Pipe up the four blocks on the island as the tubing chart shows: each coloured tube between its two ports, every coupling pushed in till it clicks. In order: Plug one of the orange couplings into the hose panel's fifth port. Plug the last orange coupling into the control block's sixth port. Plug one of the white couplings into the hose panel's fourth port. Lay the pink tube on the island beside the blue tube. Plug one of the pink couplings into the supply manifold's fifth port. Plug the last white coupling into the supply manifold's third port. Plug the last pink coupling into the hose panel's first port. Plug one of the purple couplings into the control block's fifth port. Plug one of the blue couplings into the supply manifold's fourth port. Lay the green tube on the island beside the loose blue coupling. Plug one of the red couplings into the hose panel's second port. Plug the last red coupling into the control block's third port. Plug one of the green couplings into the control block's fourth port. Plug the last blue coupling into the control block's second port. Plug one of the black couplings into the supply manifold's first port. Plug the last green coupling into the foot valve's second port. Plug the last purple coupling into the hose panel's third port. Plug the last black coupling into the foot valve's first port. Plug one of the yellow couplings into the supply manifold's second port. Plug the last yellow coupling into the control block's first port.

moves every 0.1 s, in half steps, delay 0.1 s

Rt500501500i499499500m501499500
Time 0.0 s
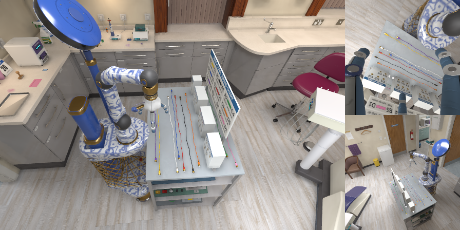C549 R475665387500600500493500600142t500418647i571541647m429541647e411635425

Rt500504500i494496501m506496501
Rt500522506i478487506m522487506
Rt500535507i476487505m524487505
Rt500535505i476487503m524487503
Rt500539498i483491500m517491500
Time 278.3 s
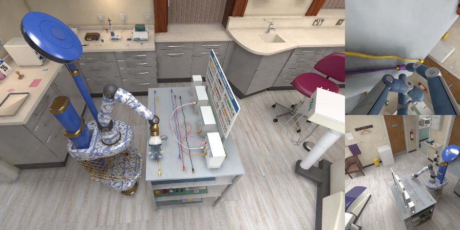C549 R473761379506571429506429430026t500529602i515509646m485509647e406669442

R500518500
hold
Ri501497500m499497500
Ri502495501m499495500
Ri503493501m498493500
Ri500491501m501491500
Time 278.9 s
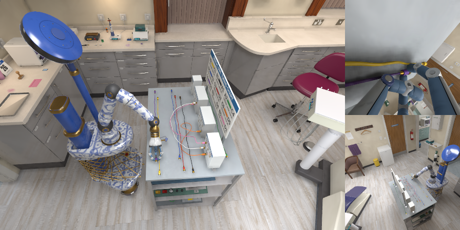C549 R473764379507570429506429430027t500529602i514510647m485510647e408670442

Ri485486491m516486491
Ri485486490m516486490
R500508500m514488491
Ri489489493m510490493
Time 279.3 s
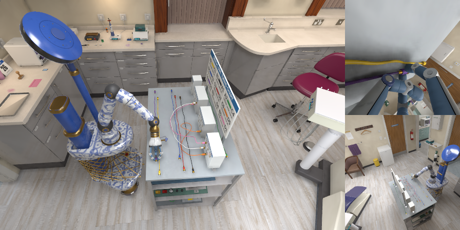C549 R473763379507570429506429430021t500529602i511507646m489507646e408670442

Ri490489493
hold
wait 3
R501504502t500500499
R501498502
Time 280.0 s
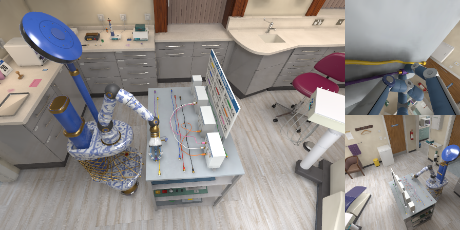C549 R473763379507570429506429430021t500529602i511507646m489507646e408670442

Rt500499500
Rt500500501i490493494m510495495
Ri490495495m510497495
hold
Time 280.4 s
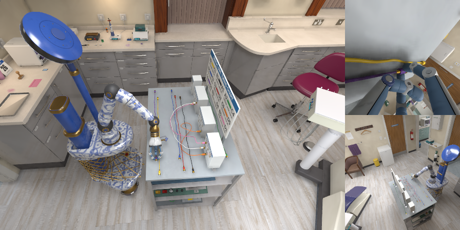C549 R473763379507570429506429430019t500528602i511502645m488502645e407670442

Ri489498496m512498496
Rt500500498i483497493m517498494
Rt500499498
Ri483496492m516497493
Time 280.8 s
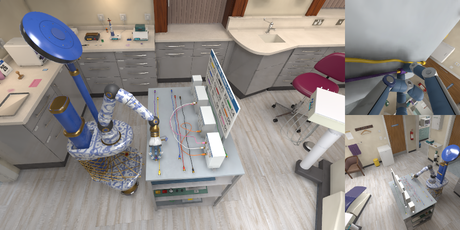C549 R473763379507571429506429430018t500529602i511503646m489503646e407670442

hold
Rt500500501
hold
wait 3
R500480500t500500501
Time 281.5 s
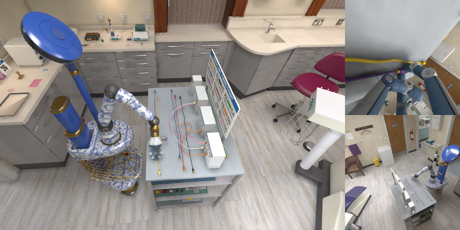C549 R473763379507571429506429430018t500528602i511503646m489503646e407670442

R503454501500498500500t500500499
R510436511500486500500
R519434520500474500500
R525432528500466500500
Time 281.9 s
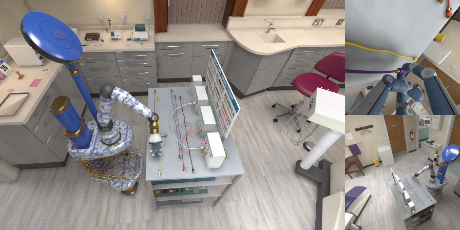C549 R475753381511571430511429430018t500528601i511502646m489502646e401667441

R528432531500464500500t500500501
R532434533500464500500
R537440535500464500500
R543448541500464500500
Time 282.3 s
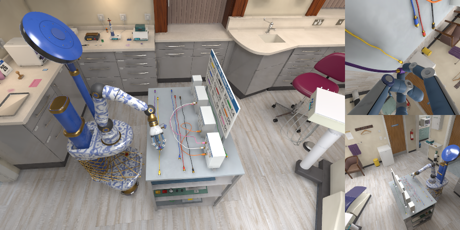C549 R481739388529571436529429435018t500528602i511502646m489502646e389664438

R546456544498464501500
R550466547500464500500
R553474550500464500500
R554482551500464500500
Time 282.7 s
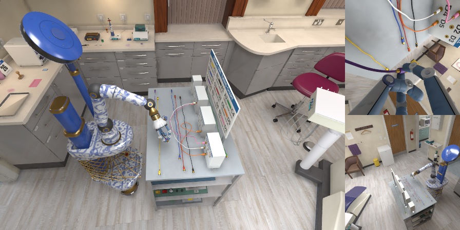C549 R493730399546571447547429447018t500528602i511502646m489502646e386664437

R557490552500462500500
R557496552502462499500
R557498552502464499500
R557500552501464497500
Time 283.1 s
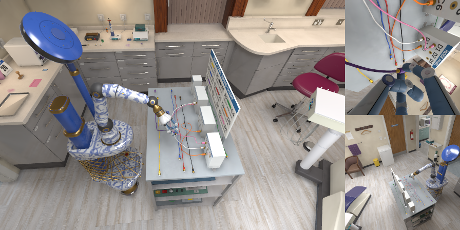C549 R504728410557571459558430460018t500528602i511502646m489502646e389664438

R558506550499462498500
R558510550500462500500
R558514550502462499500
R555520549502464499500
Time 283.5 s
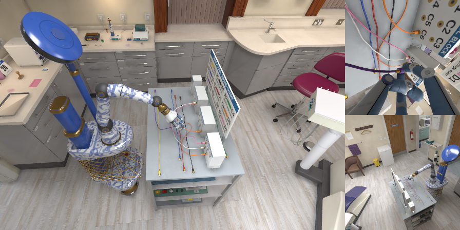C549 R517729422566571476567430477018t500528602i511502646m489502646e396666440

R554528547502464499500
R553538545502464499500
R551546540502464499500
R550550538502466499500
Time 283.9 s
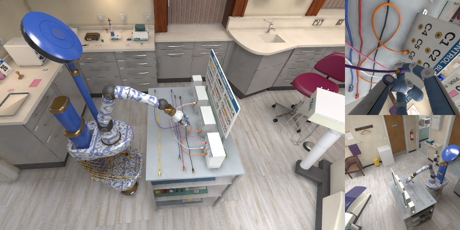C549 R529736432570571494571430495018t500528602i511502646m489502646e405669439

R548550534502472499500
R548542525502484499500
R544530516
R526516507500498500500
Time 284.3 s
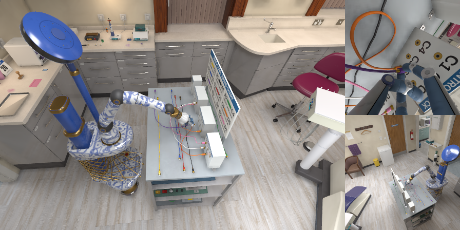C549 R539745439570571506571430506018t500528602i511502646m489502646e417674435

hold
R500500500
hold
Rt500500499i493500498m507500498
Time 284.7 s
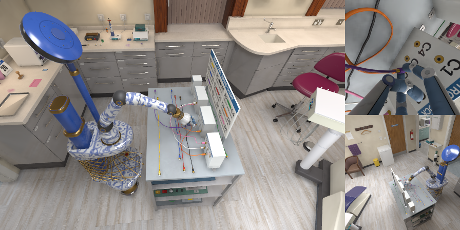C549 R541746440570571506571430506018t500528602i511502646m489502646e420676435

Ri482495489m519495489
hold
Rt500500501m518495489
Rm518498490
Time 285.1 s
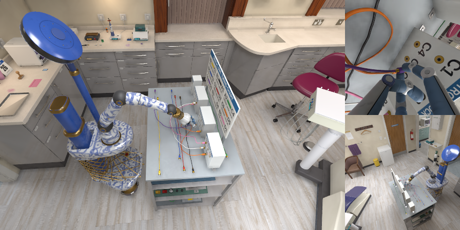C549 R541746440570571506571430506017t500528601i511500645m489500645e420676435

Ri483498490
hold
hold
hold
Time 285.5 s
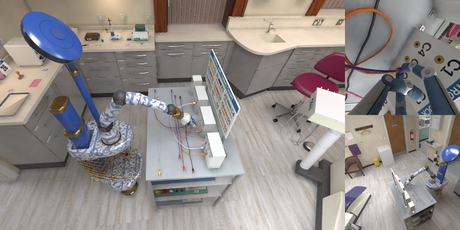C549 R541746440570571506571430506017t500528602i511500645m489500645e420676435

hold
hold
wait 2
R504518504500496500500
R508536512500492500500
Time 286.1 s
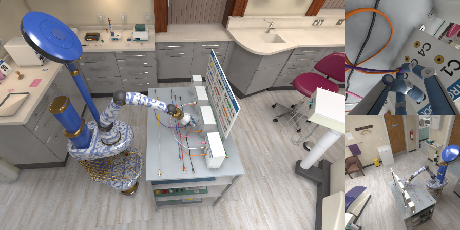C549 R541746440570571506571430506017t500528602i511500645m489500645e420676435

R512538512500492500500
R514528511
R516514505
R515504504500498500500
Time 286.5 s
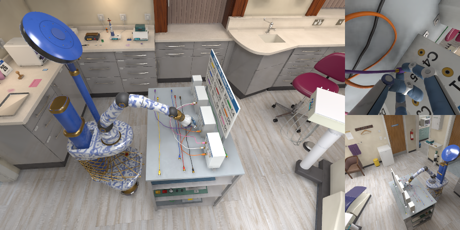C549 R544754442570571509570430510017t500528602i511500645m489500645e425680433

R523500502
R530498501
R521500503
R512498501
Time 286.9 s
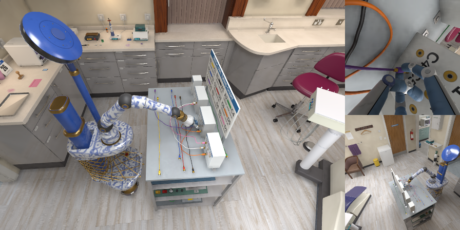C549 R548754443569571510571430510017t500528602i511499644m489498644e428682433

R507500501
hold
hold
hold
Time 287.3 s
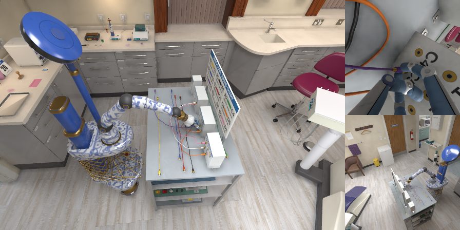C549 R549754443569571510571430510018t500528602i511497643m489496643e429682433

hold
R505498502
hold
R507498501
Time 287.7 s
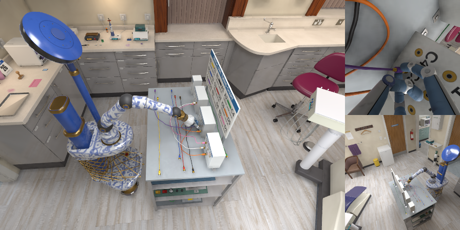C549 R549754443569571510571430510018t500528602i511497643m489496643e429682433

R512498501
R514498502
R513498503
hold
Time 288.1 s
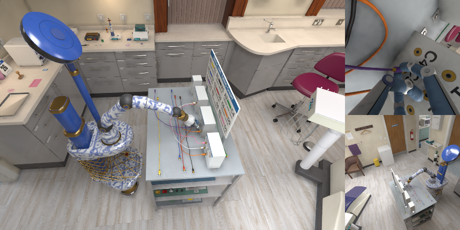C549 R550753443569571510571430510019t500528602i511495642m489494643e430683433

R510500502
hold
hold
Ri488505498m511507498
Ri476503486m523505488
